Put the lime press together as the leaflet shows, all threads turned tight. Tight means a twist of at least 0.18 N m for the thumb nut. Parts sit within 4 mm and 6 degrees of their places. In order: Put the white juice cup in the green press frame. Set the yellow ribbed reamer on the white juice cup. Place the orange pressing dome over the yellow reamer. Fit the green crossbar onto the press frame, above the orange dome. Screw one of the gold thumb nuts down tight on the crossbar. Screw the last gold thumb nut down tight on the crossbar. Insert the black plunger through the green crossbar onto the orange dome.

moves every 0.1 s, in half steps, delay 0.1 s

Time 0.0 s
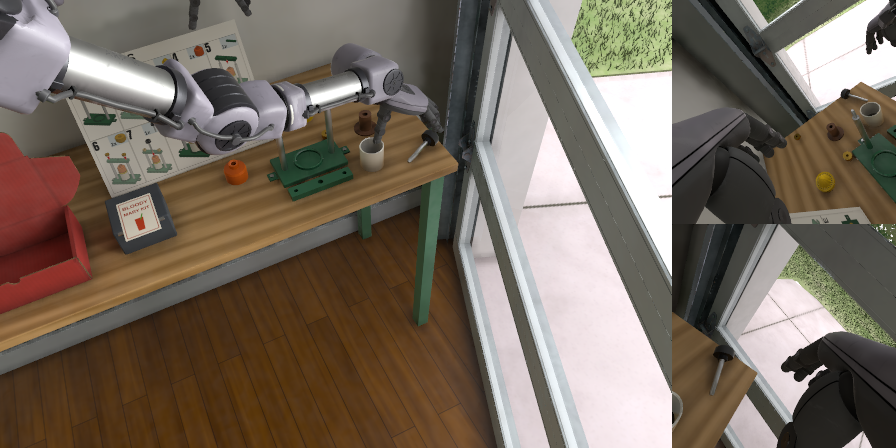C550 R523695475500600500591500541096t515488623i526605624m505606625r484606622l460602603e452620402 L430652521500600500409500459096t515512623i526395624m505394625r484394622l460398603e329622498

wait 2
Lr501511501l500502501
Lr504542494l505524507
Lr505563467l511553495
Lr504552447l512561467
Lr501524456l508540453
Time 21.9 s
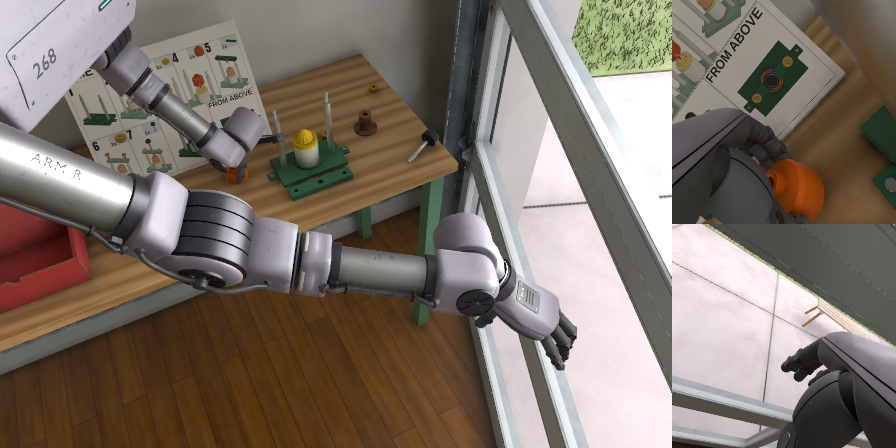C550 R558695356500600500596500472096t515488623i526605624m505606625r484606622l460602603e458620347 L425732491481598491541500409047t515484624i523422625m505422625r488459558l473462554e388625469

L521426530500508500500r500499498l500499498
L535426548500510500500
L546438559500512500500
L558450565500512500500r500499500l500499499
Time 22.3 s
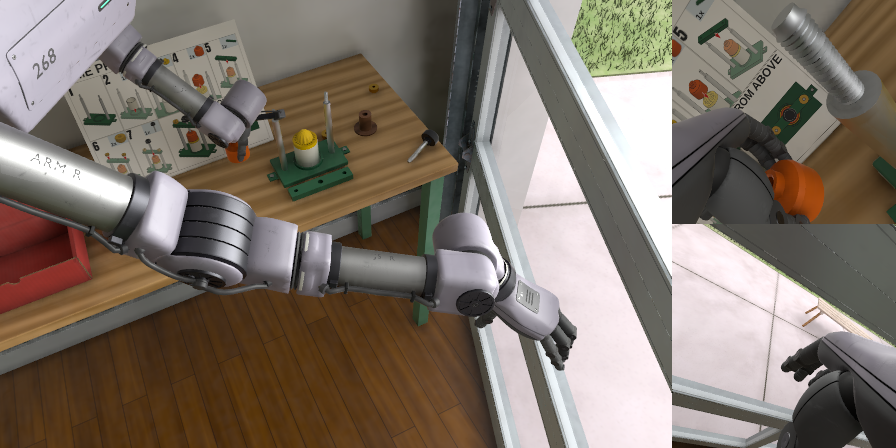C550 R558695356500600500596500472096t515488623i526605624m505606625r484606622l460602603e458620347 L431717499481598493536500407047t515484624i523422625m505422625r488458556l473461552e386618483

L563460562500512500500
L573460556500514500500
L577462539500516500500
L585464512500518500500
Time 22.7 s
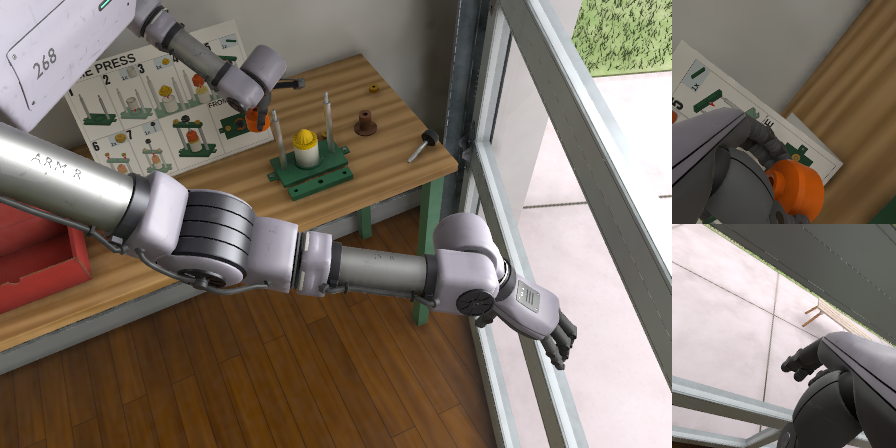C550 R558695356500600500596500472096t515488623i526605624m505606625r484606622l460602603e458620347 L445708512480598495526500403047t515484624i523422625m505422625r488457556l472460551e396613498

L585470481500520500500
L578482452500522500500
L568494439502522499500
L551508441500520500500
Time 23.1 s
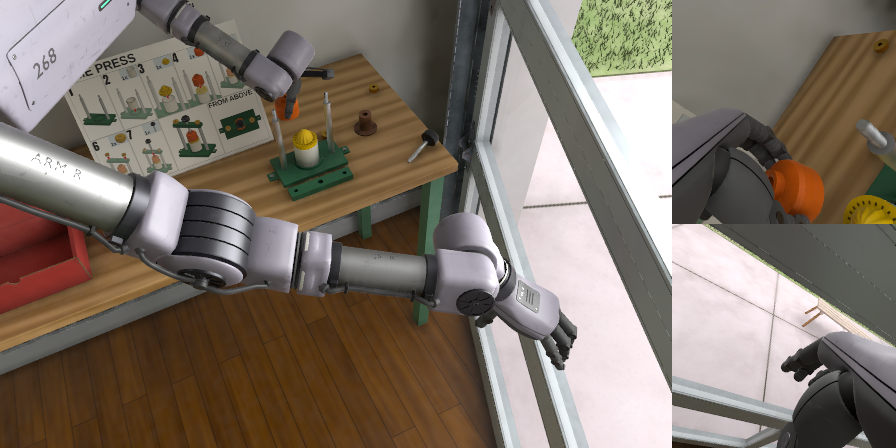C550 R558695356500600500596500472096t515488623i526605624m505606625r484606622l460602603e458620347 L463702506479598498511500401047t515484624i523422625m505422625r488457556l472460551e402622491

L532518458500516500500
L514514481500510500500
hold
hold
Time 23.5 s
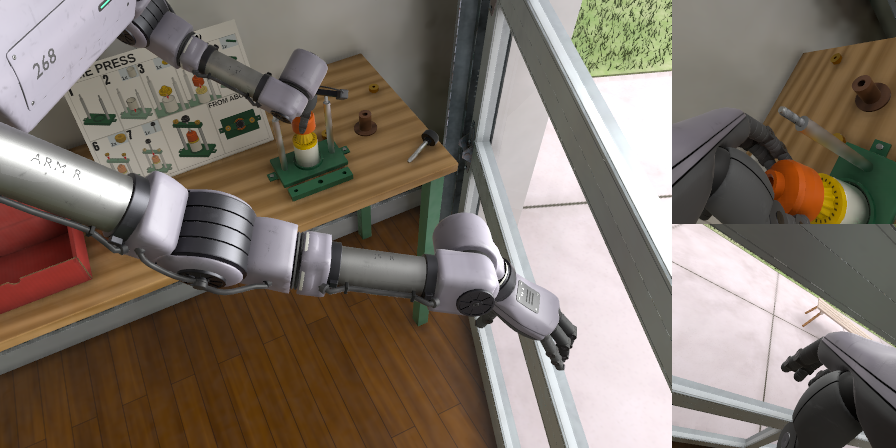C550 R558695356500600500596500472096t515488623i526605624m505606625r484606622l460602603e458620347 L469705499479598500501500400047t515484624i523422625m505422625r488457556l472460551e403627483

L500500500
hold
L500510500
L499522503
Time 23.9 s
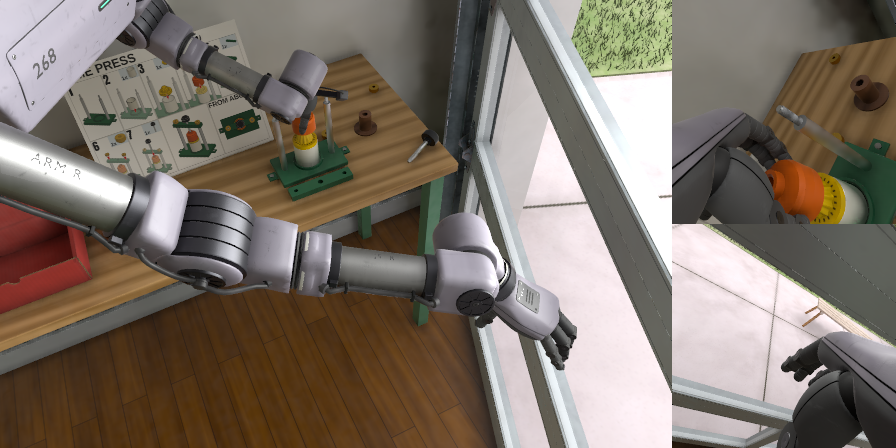C550 R558695356500600500596500472096t515488623i526605624m505606625r484606622l460602603e458620347 L469705499479598500501500400047t515484624i523422625m505422625r488457556l472460551e403627482

L499526503
L500524500502500499500
L500524500
L499524498t501488498i500506499m500506498
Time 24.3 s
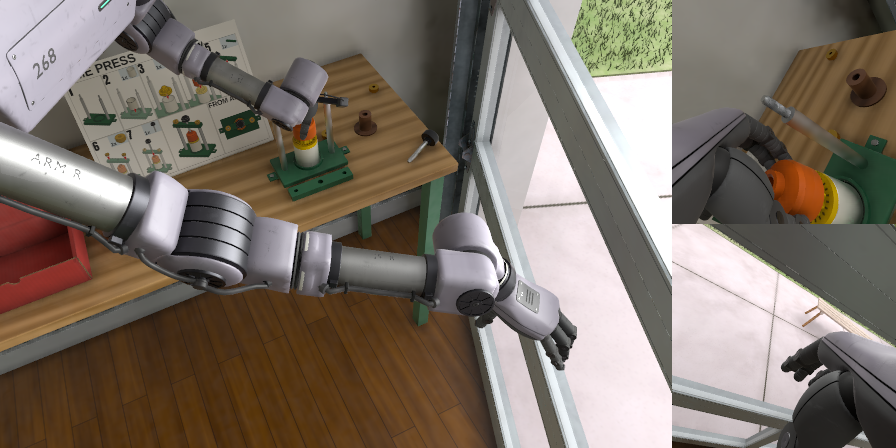C550 R558695356500600500596500472096t515488623i526605624m505606625r484606622l460602603e458620347 L469711499479598500501501400047t515484624i523422625m505422625r488457556l472460551e405629479

L501516502t500496500i500502500m500502500
Lt500501500i500499500m500499500
hold
Li500499500m500499500
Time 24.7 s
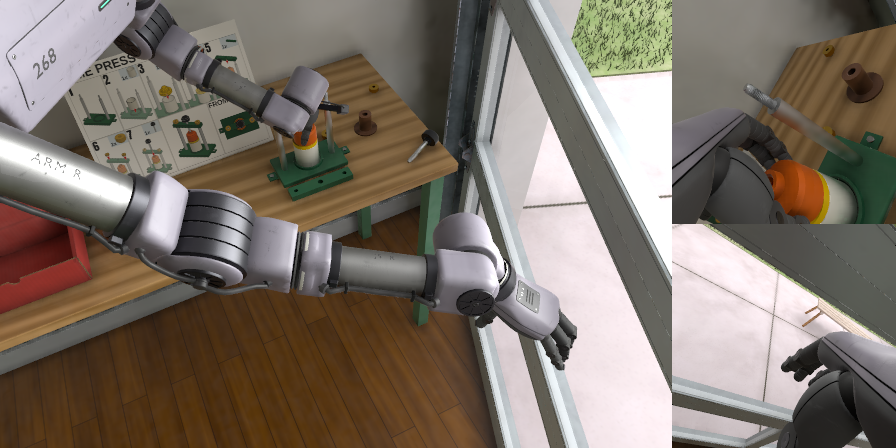C550 R558695356500600500596500472096t515488623i526605624m505606625r484606622l460602603e458620347 L469714499479598501501501400051t515486624i523420625m505421626r488457556l472460551e405630478

Lt500501500i500499500m500499500
Lt500502500i500497500m500497500
Lt500506500i501495500m500494500r500501502l500501502
Lt500505500m500495500r500502506l500501504
Lt500503500i500498500m500497500r500503507l500501504
L500494500r500502506l500501505
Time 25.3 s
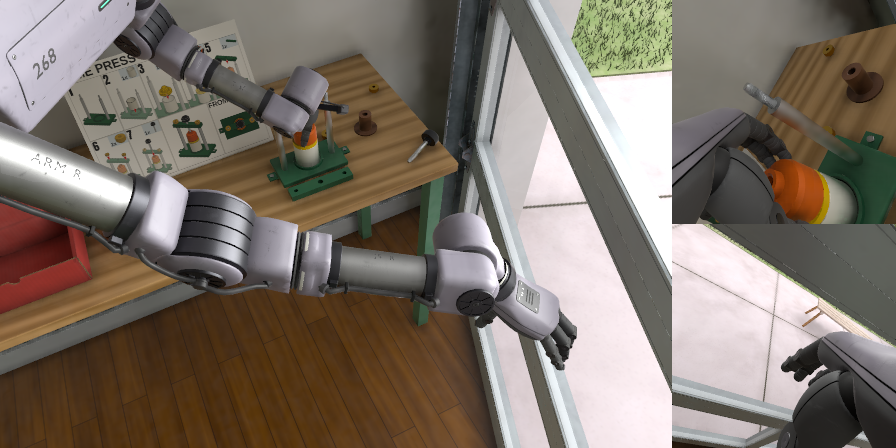C550 R558695356500600500596500472096t515488623i526605624m505606625r484606622l460602603e458620347 L469714499479598501501501400061t515491624i524415625m505416626r488459560l473461554e405630478

L500476500r500501504l500501504
L501456497500498500500r500500503l500501504
L502446490500496500500
L507450475500490496500t501497500i500503500m500503500
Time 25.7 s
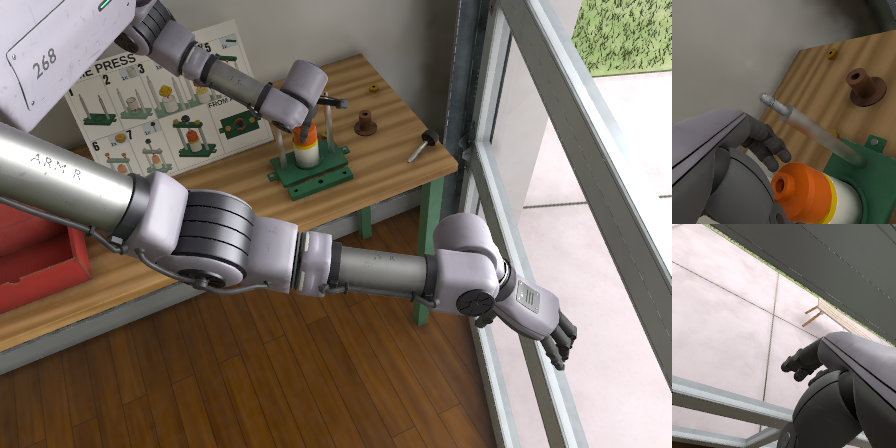C550 R558695356500600500596500472096t515488623i526605624m505606625r484606622l460602603e458620347 L469707499479598500502501400061t514491624i524415625m505415626r489460565l473462559e403628482

L515464448501482491500t501494500i499506500m500506500
L519486427501476487500t500490500i499509500m500510500
L516522419501472487500t500495500i500505500m500505500
L510552426501472487500t500496500i500505500m500505500
